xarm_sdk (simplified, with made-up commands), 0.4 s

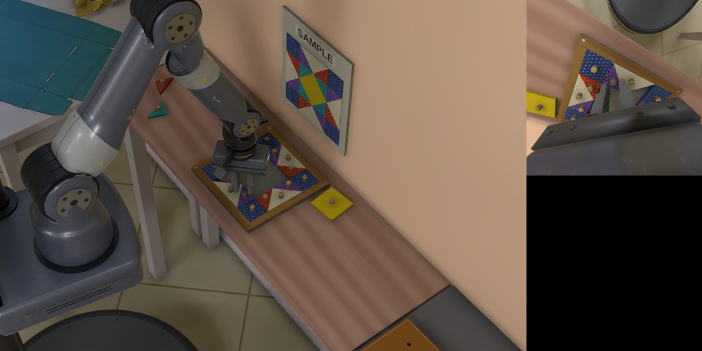R 436 48 44, 2 1 -100, -82 58 -1, 19. Base. Camera -40 -1082 1496, 28 59 -76, 90 -43 -1
arm.set_servo_cartesian([435.8, 48.3, 44.4, -179.5, 1.2, -125.3])
arm.set_gripper_position(150)
base.move(0.0, 0.0, 0.0)

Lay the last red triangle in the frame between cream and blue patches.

arm.set_servo_cartesian([431.2, 114.8, 59.4, -179.5, 1.0, -124.8])
arm.set_gripper_position(198)
